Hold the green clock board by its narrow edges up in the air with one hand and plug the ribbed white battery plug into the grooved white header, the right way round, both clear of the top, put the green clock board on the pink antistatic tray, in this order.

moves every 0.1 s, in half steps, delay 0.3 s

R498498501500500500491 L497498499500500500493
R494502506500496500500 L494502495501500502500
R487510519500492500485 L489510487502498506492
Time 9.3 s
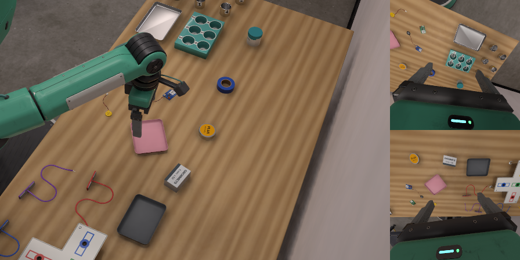C553 R495759448500600499477499403110e413718404 L515754585501600500523500597110e451714653

R477522541500482500500 L480526471504496511500
R468536565500470500491 L469544453503494518493
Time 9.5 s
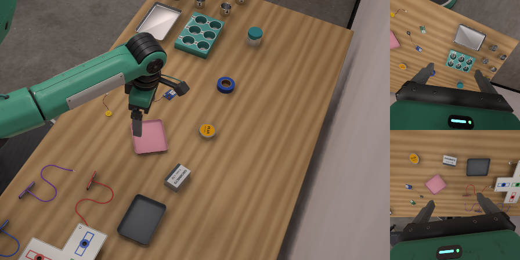C553 R495759448500600499477499403101e413718405 L514754584501600500523500597103e451714653

R460544580500464500500 L464556444505492522500
R459548584502462499491 L463558442505492523493e536512453
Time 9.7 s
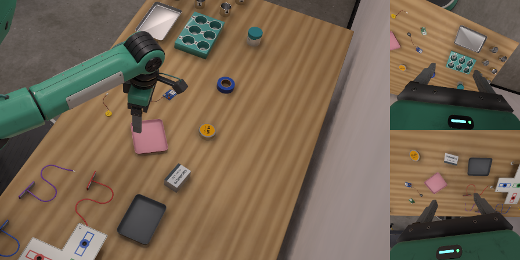C553 R493760451500600499482499402092e413718404 L513756583498600500522500598096e452714652

R459548582502462499500 L464556444503492524500e535512451
R457550583500462500491 L464556444503492524493e535518451
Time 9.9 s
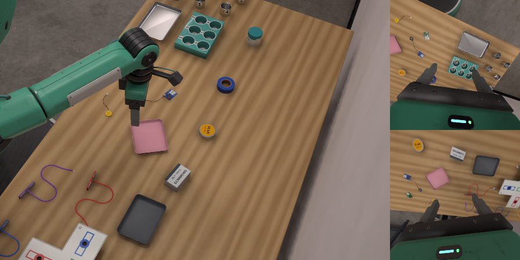C553 R489765459500600499494499400083e414719404 L510762577490599502520500598089e454715649

R459550582500462500500 L464558444503492524500e535526451
R460552580502462499492 L464560446503492524493e535532451
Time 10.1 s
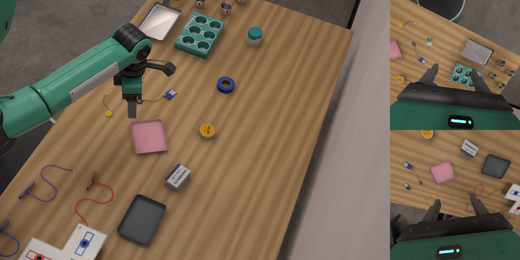C553 R485771468500600499509499400074e415721405 L506769571481598503517500599082e458716644

R460554580503464501500 L465560448501490525500e533534452
R459556578501464502491e535518533 L467562448501490523493
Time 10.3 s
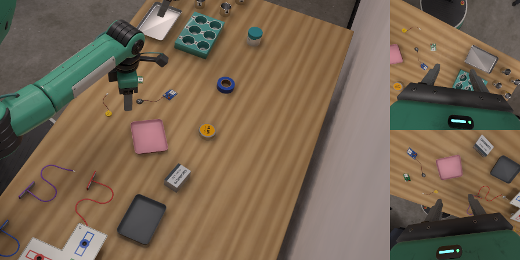C553 R481776477500600499523499403065e418723407 L502775565472596504514500599075e461718640

R461560577500462500500 L467564449501492523500
R463560575502462499491 L468564451501492525493
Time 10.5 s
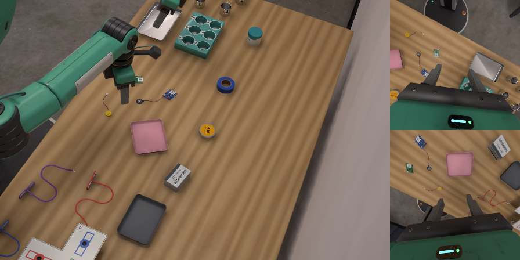C553 R477782485500600500537499407057e421725409 L499782559463593504510500599068e465721635

R464564572502462499500 L471566455501492525500
R465568570500462500491 L472568456501492523492
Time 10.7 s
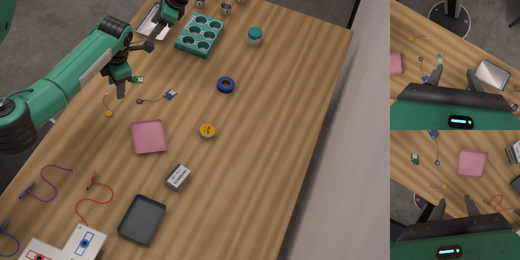C553 R473789494500600499549499413048e425727413 L495789553455589503507500600061e468724630

R467574563500462500500 L473572462499492523500e520556458
R470580558502464499500 L477574467499492523500
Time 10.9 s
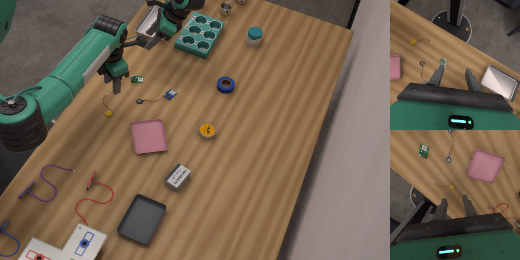C553 R469796502500600500561500421039e429730417 L492796548446584502504500600054e471730625

R476576543502468499500e526540536 L481568474500492521500
R484566528500472500500 L486558483499492517500
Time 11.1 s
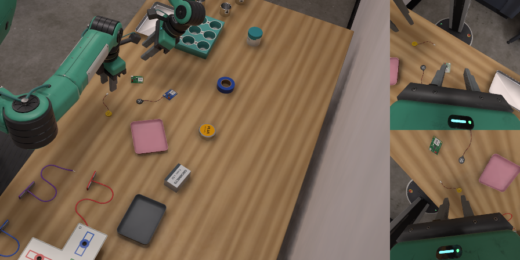C553 R465804509500600499572499431030e433734422 L489804543439579501501500600046e474736621

R492546515500480500500 L491540492499494511500
R494530506502488499500 L495524497500498506500
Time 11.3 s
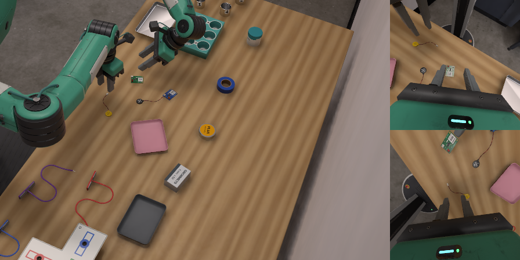C553 R462813515500600500581500441030e437739426 L487812540432573499498500600046e476742617

R496516501502494499500 L497512499499500504500
hold
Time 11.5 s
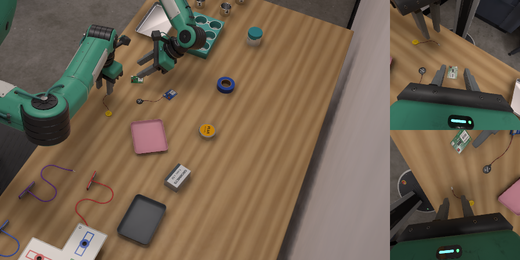C553 R461820518500600499586500449030e439742430 L486818538427569497495500600046e477748614

hold
hold
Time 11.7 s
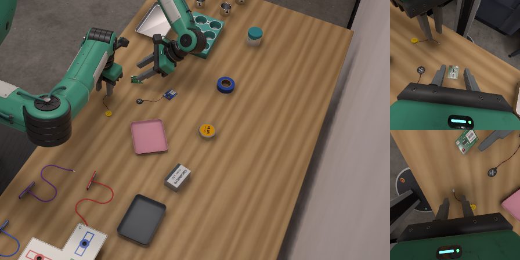C553 R461822518500600500588500452030e440744431 L486821538426567496495500600046e477751613

hold
hold
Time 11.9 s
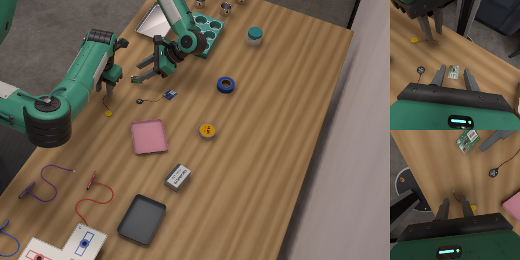C553 R461823518500600500588500453030e440745431 L486821538426567496495500600046e477752613

R497496497 L496496499
hold
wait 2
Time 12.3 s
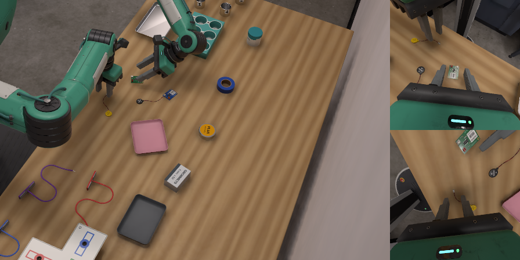C553 R461823518500600500588500453030e440745431 L486821538426567496495500600046e477752613

R499504503 L497504499
R500512506 L497510499
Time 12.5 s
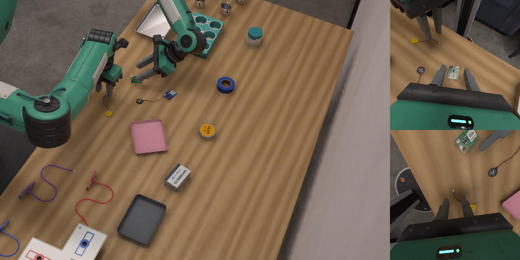C553 R461823518500600500588500452030e440745430 L486821538426567496495500600046e477751613

R500520506500498500500 L498516501
R499524504 L500522500e502506487
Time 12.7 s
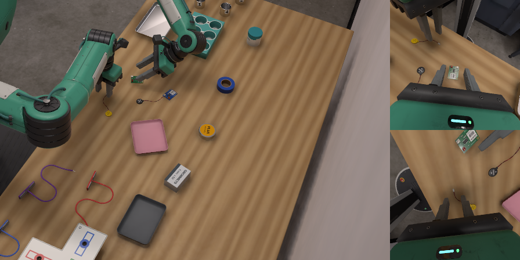C553 R461823518500600500588500452030e440745430 L486821538426567496495500600046e477751613

R499522503e504510505 L499520498e502508487
R498516501499500498500e503514503 L497514499
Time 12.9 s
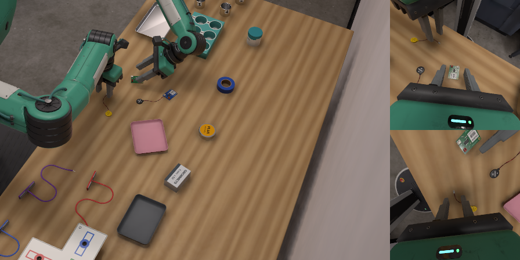C553 R461825519500600500588500453030e440746431 L486822538426567496495500600046e477752613

R498512501e501512502 L496510501e500510494
R498508501 L497506499e501514496
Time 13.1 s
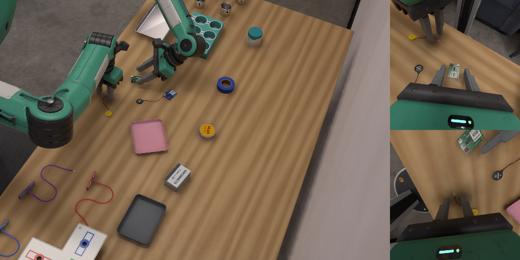C553 R461827519500600500588500453030e440747432 L486825538426567496495500600046e477753612

Le499512498
L500498500
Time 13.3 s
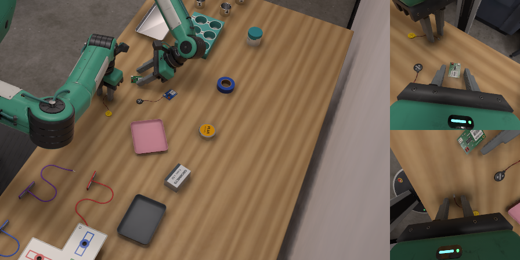C553 R461829519500600500588500453030e441748432 L486826538426567496495500600046e477753611

hold
hold
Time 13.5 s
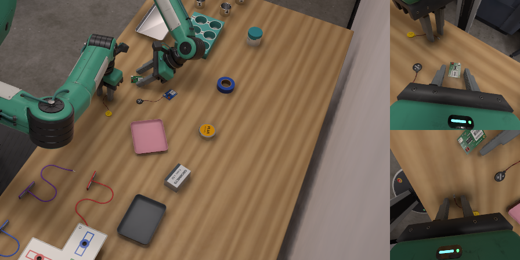C553 R461829519500600499588499453030e441749432 L486827538426567496495500600045e477755611

R497502499500498500495 L498498501499500498469
R497500499500498500490
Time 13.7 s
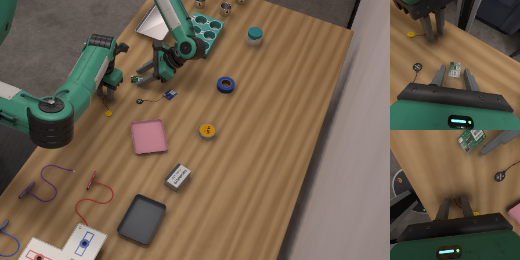C553 R461829519500600499588499453030e441749432 L486827538426567496495500600046e477755611

hold
hold
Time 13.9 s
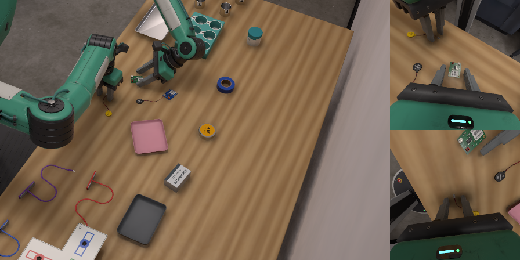C553 R461829519500600499588499453030e441749432 L486827538426567496495500600044e477755611

R497502499502500499494
hold
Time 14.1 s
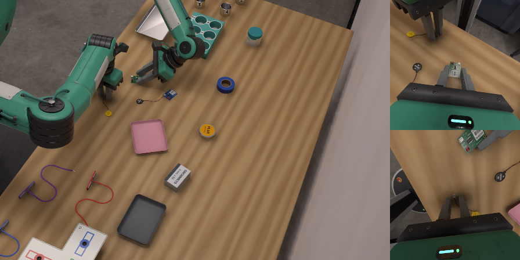C553 R461829519500600499589499454020e441749432 L486827538426567496495501600029e477754612

hold
hold
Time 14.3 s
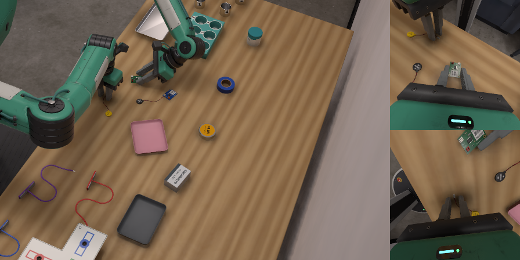C553 R461829519500600499589499454014e441749432 L486827538426567496495501600029e477754612

R497502499500500500486
hold
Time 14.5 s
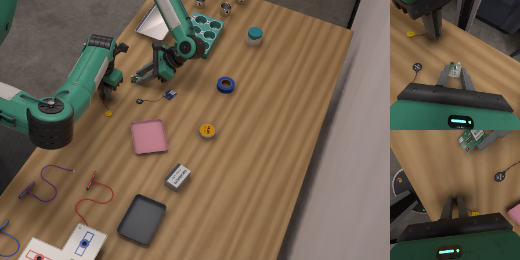C553 R461829519501600500589499454014e441749432 L486827538426567496495501600029e477754612

hold
hold
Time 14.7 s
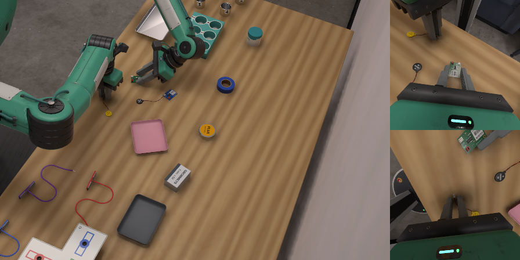C553 R461829519501600500589499454005e441749432 L486827538426567496495501600029e477754612

R499496498498502501500 L499492498500498500500
R499486498498506501500 L499482496500494500500
R499466498500512500500 L500464494500488500500
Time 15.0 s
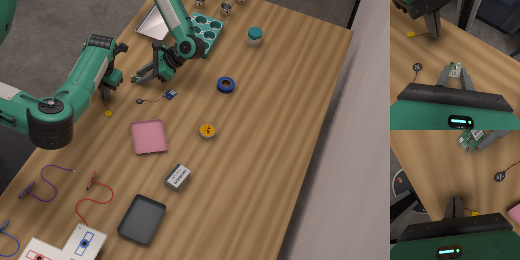C553 R461829519501600500589499454003e441749432 L486827538426567496495501600029e477754612

R501440496502520499500 L500442487500478500500
R508422487500528500500 L505424475500472500500e495464518
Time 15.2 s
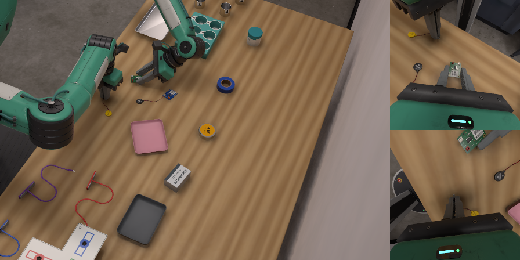C553 R461829519500600499588499453003e441749432 L486826538426567495494501600029e477754612

R516412478500532500500 L511414461500466500500e496470514
R528412470500534500500 L514414445500464500500e500494506
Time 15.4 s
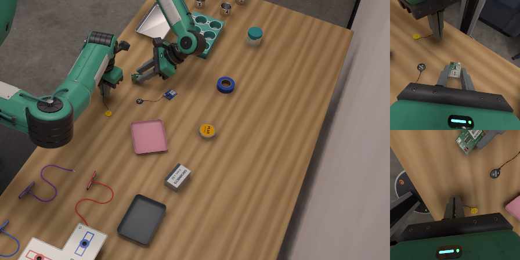C553 R462824519500600500586499448003e440747432 L486822537427567491488500599029e477753614

R539418465500536500500 L516424432500464500500e501508497
R546432467500532500500 L511438429500466500500e504504486
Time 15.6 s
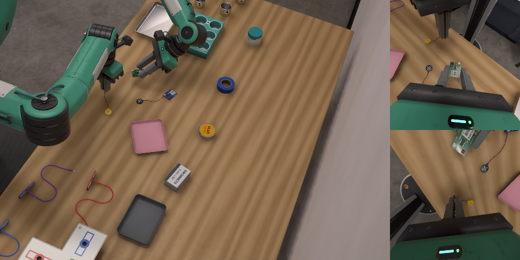C553 R463815517501600500579499439003e439743430 L487813534428567483477500597029e476748617

R547452475500526500500 L500456433500472500500e504516486
R540470487500520500500 L491472450500480500500e503518491
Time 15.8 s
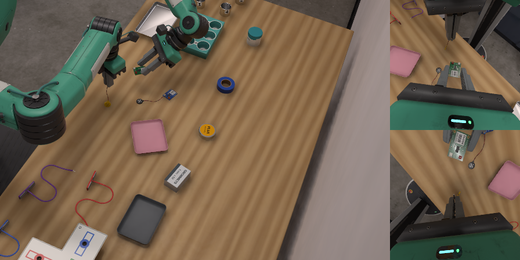C553 R466806514501600500570499429003e437737427 L489804527431567473464500593029e476747618

R527486500500512500500 L487488471498486501500
R516494505500506500500 L489496487498492501500
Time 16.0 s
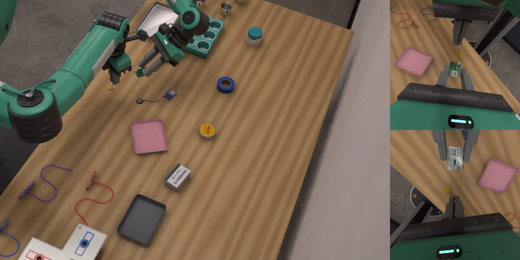C553 R472799510500600500562500421003e435734425 L490798520435567465453500588029e476747617

L492498496
hold
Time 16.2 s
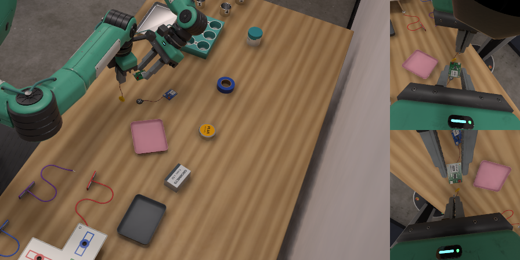C553 R476797510500600500556500417003e435732426 L489796515437567461447500585029e476748617

L497498499
hold
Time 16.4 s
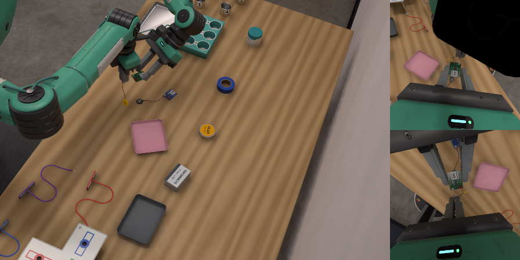C553 R477796510500600500555500416003e436732427 L489796514438567459445500584029e476749617

hold
hold
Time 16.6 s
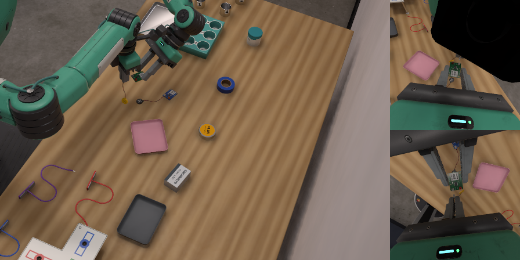C553 R477796510500600500555500416003e436732427 L489796514438567459445500584029e476749617

hold
hold
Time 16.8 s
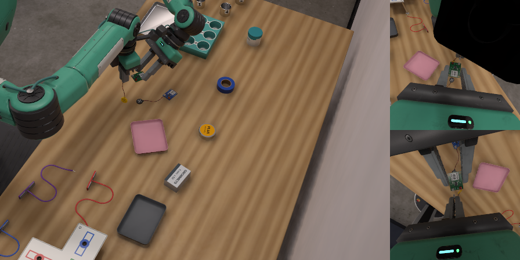C553 R477796510500600500555500416003e436732427 L489796514438567459445500584029e476749617

hold
hold
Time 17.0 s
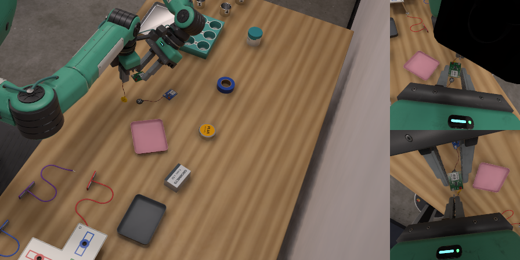C553 R477796510500600500555500416003e436732427 L489796514438567459445500584029e476749617

hold
hold
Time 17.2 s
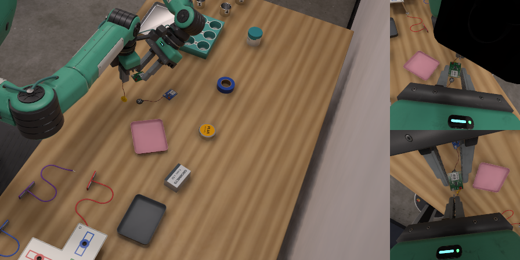C553 R477796510500600500555500416003e436732427 L489796514438567459445500584029e476749617

hold
hold
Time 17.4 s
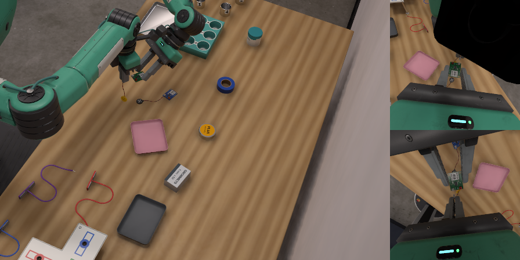C553 R477796510500600500555500416003e436732427 L489796514438567459445500584029e476749617

hold
hold
